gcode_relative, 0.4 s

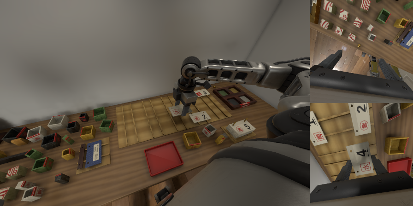R 349 -328 94, 1 0 -100, -97 23 -1, 57. L 300 312 154, 0 0 -100, 0 -100 0, 110. Base. Head -31 45. Camera 110 -42 485, 60 -36 -71, -52 -86 0

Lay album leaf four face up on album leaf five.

T1 G91 G1 X-65.3 Y-67.1 Z-0.3 A0.3 B0.2 C0.5 S54.4
